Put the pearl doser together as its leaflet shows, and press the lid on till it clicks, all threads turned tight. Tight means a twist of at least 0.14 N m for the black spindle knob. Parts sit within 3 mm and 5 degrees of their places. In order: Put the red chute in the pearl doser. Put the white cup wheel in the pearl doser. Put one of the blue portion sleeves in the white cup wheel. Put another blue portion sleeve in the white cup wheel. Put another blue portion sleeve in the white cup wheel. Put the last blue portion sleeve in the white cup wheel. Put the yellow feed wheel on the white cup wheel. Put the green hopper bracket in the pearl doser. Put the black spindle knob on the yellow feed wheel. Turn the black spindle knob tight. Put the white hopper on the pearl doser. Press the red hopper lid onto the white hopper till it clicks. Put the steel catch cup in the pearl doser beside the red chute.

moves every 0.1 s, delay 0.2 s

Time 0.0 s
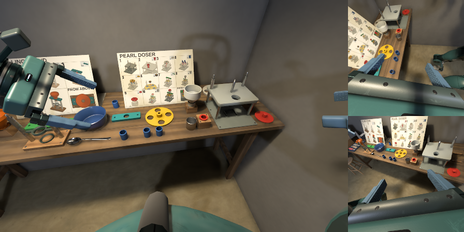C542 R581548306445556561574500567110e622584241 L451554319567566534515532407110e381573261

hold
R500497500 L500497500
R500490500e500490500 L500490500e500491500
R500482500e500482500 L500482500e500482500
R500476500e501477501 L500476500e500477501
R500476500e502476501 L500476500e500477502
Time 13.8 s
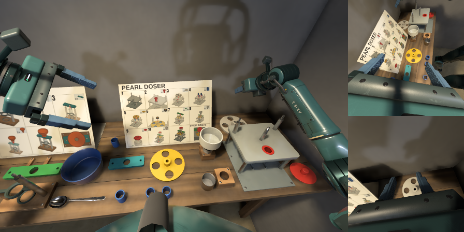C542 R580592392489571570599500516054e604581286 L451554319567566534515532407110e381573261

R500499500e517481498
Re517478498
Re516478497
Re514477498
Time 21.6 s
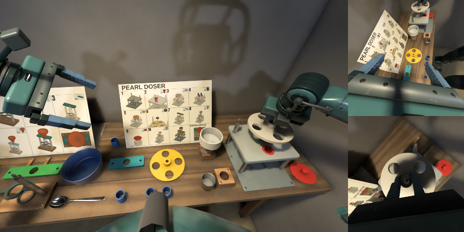C542 R591596342522590538587499451029e629553266 L451554319567566534515532407110e381573261

R500515500
R500515499
R500515500
R500514500
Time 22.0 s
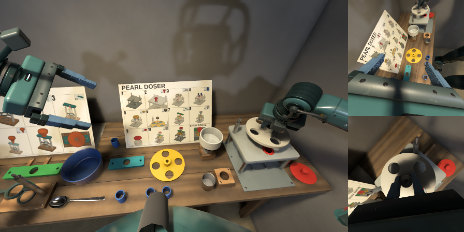C542 R591602342522590538587499452029e629554265 L451554319567566534515532407110e381573261

R500514500
R500514499
R500513499
R500511500
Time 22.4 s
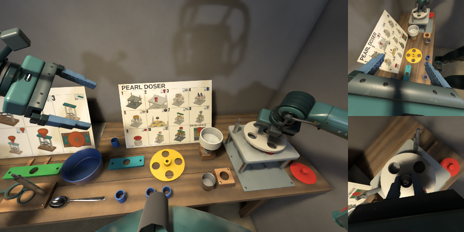C542 R591609342522590538587499452029e629556265 L451554319567566534515532407110e381573261

R500507500
hold
hold
R500500500500500500513
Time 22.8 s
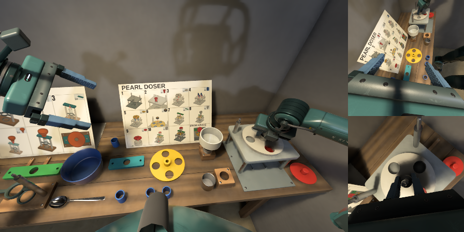C542 R591613342522590538587499451029e629557265 L451554319567566534515532407110e381573261

hold
hold
R500500500
hold
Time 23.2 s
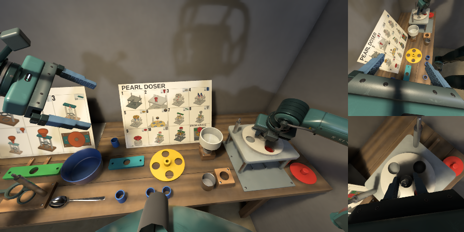C542 R591613342522590538587499451042e629557265 L451554319567566534515532407110e381573261

hold
R499493498
R498483496500499500500e503490498
R497471495500498500500
R496462494500496500500
R495457496501491501500
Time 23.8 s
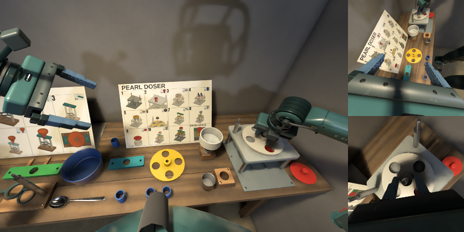C542 R591610341522590538588499452042e629555265 L451554319567566534515532407110e381573261

R492457499502485501503
R483465499503482501500
R472476497503481501500
R462485495502481502500
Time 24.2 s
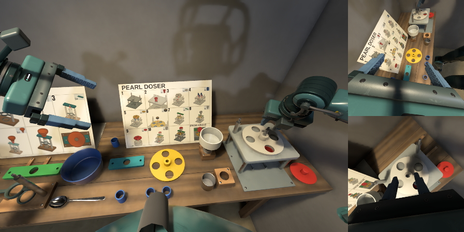C542 R588593340516589542593500463045e631549262 L451554319567566534515532407110e381573261

R456491494502482502500
R452495493502482501500
R450498493502482501503
R449500492502482502500
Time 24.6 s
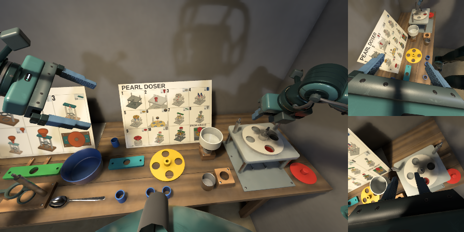C542 R574585338502588548599503490045e630550264 L451554319567566534515532407110e381573261

R448500492503482502504e485513525
R447500492503481502500e482513527
R447499491502481502500e480513528
R448500491502481502500
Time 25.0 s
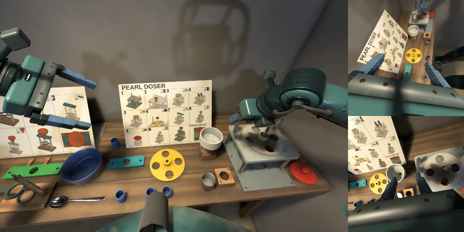C542 R553585335488586549599505516049e625556275 L451554319567566534515532407110e381573261

R449500491502482501503
R450502490502482501500
R451504489503482502500
R455508487503482502500
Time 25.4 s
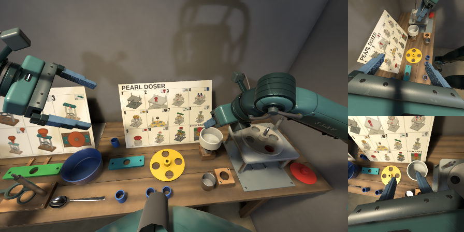C542 R531585331473584547590506542052e615562287 L451554319567566534515532407110e381573261

R458512484502482502500
R463517482502481502500
R466522481502481502503
R470527479503482502500
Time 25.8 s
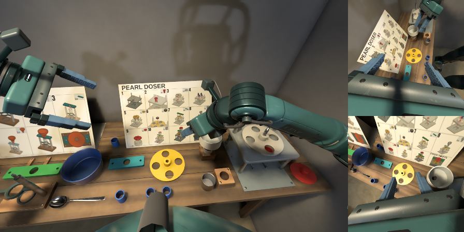C542 R511588326459582541576506565052e604568295 L451554319567566534515532407110e381573261

R473531477503482502500
R477534475503482501500
R479537474502482501503e496515493
R480539473502482502500
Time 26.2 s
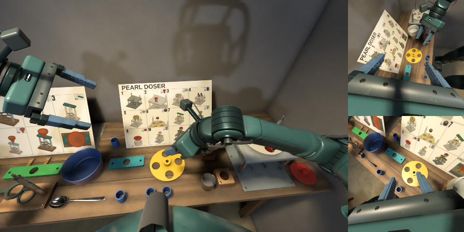C542 R498599317448579531556504583055e600576294 L451554319567566534515532407110e381573261

R480539473502481502500
R481538473502482501500
R482536474502483501500
R486528480502487501500
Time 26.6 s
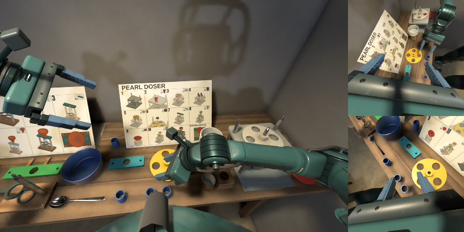C542 R489615306439577518531502595058e597583291 L451554319567566534515532407110e381573261

R491518487501491501500
R496509493
hold
R500500500500500500500
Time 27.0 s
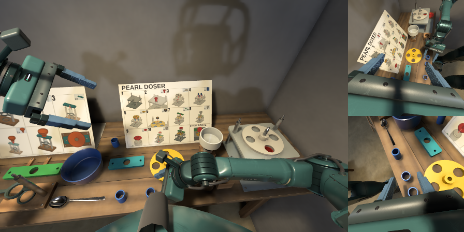C542 R483627297436576508512500599058e594588289 L451554319567566534515532407110e381573261

hold
R500501500
R498505500
R494511501500500500494
R492516501
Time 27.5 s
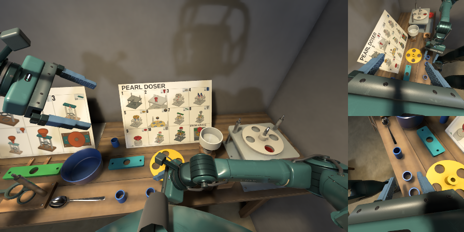C542 R483628296436576507511500599058e594588289 L451554319567566534515532407110e381573261

R491519502500500500496
R492518502
R493516501e493505500
R494514500
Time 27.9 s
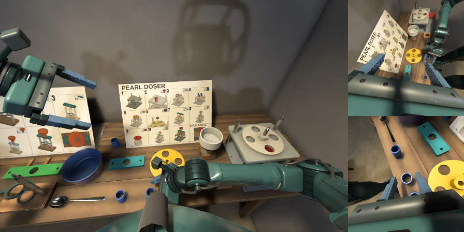C542 R479634297436576507511500599049e591591288 L451554319567566534515532407110e381573261

R496511500501500500500
R498506500
R499502500500500500497
hold
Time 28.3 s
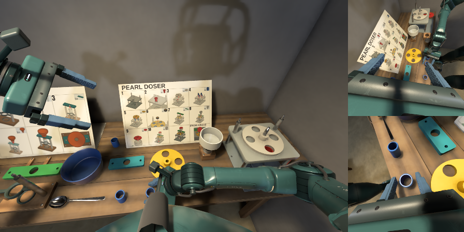C542 R477640297436576507511500599049e588593288 L451554319567566534515532407110e381573261

R500500500500500500475
hold
hold
hold
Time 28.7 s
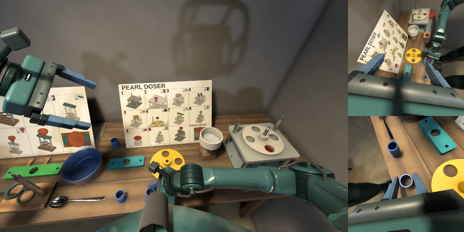C542 R477640297436576507511500599033e588593288 L451554319567566534515532407110e381573261

hold
hold
R500492501
R500483501
R500470501
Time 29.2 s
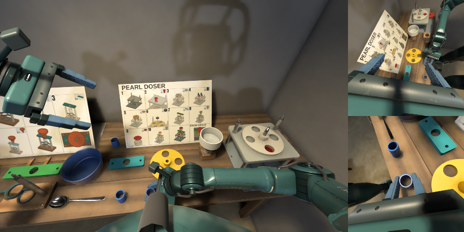C542 R477640297436576507511500599032e588593288 L451554319567566534515532407110e381573261

R503461501500501500500
R510456505500504500500
R517456510500508500500e514481508
R524457515500512500500
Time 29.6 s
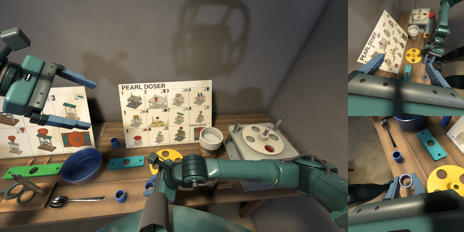C542 R478626298436576508512499599032e589590290 L451554319567566534515532407110e381573261

R529458517500514500500
R532459518500515500500
R533459519500515500500
R535463521500516500500
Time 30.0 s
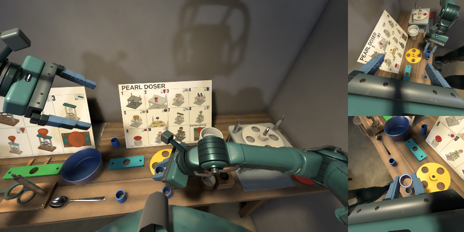C542 R489608304438576520529499596032e596582292 L451554319567566534515532407110e381573261

R539467522500516500500
R543473524500516500500
R545478525500517500500
R547485526500517500500e532473476
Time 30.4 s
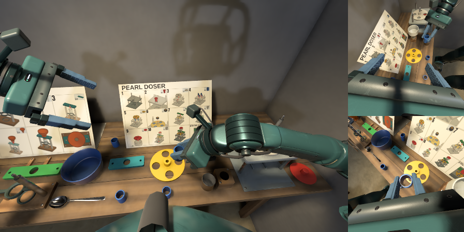C542 R505593313444576533551500586032e606573290 L451554319567566534515532407110e381573261

R549491526500516500500e532475470
R550496527500515500500e529477467
R551499527500515500500
R551501527500515500500
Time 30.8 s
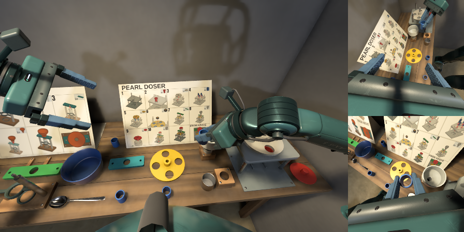C542 R525588324453576545570500572032e620562280 L451554319567566534515532407110e381573261

R551502526500516499500
R550504526500516499500
R550507526501516500500
R550511525501515500500
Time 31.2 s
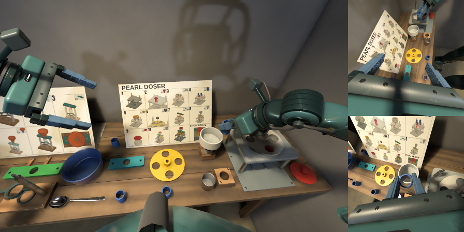C542 R546588335465576554584500554032e629554267 L451554319567566534515532407110e381573261

R550515524500515500500
R548519524500516500500
R547522523500516500500
R544524521500515500500
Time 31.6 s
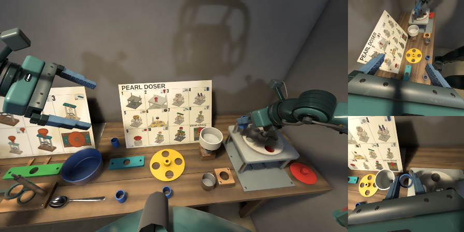C542 R567594345478576561594500534032e632548259 L451554319567566534515532407110e381573261

R541523519500514500500
R531518515500511499500
R520511510500507499500
R509505505
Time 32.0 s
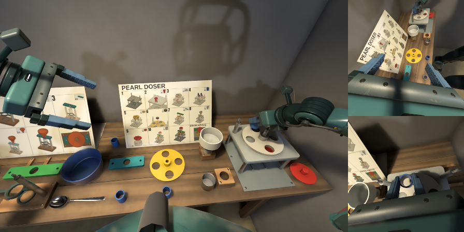C542 R585603354491576564599500514032e632549257 L451554319567566534515532407110e381573261

R502503501
hold
hold
hold
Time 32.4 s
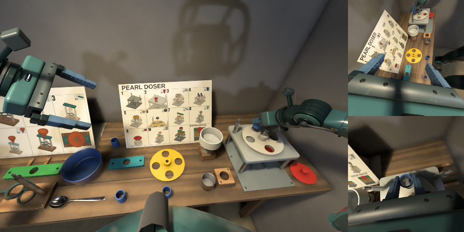C542 R588606356494576565599499510032e632550258 L451554319567566534515532407110e381573261

R500503500
R500506500
R501508499
R501509499
R501508499
